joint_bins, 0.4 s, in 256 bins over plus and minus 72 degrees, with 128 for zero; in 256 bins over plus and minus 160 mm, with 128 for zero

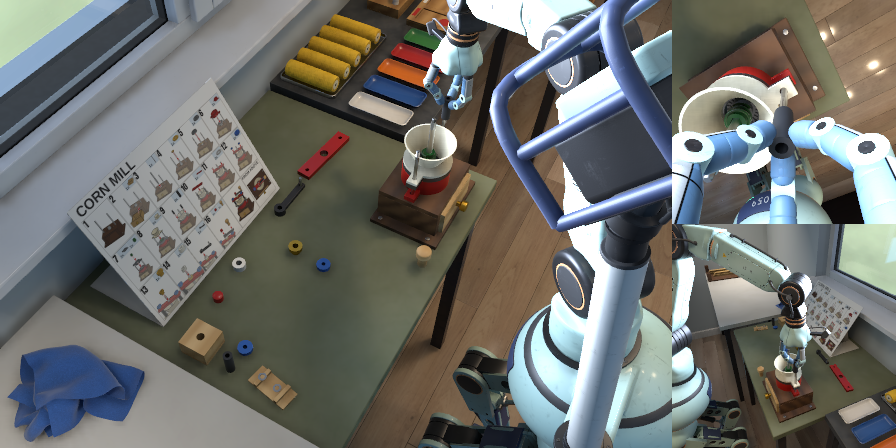R joints 40 9 97 9 64 107, 356 -281 257, 3 0 -100, -86 -50 -3, 11, tips 0 -15 146, 12 6 146, -12 6 146. Torso joints 188. Base. Camera 20 762 1190, 31 -54 -78, -86 -50 0

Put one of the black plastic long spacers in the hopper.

127 131 135 129 117 127 0 128 129 127 129 128 129 127 127 128 128 128 128 128
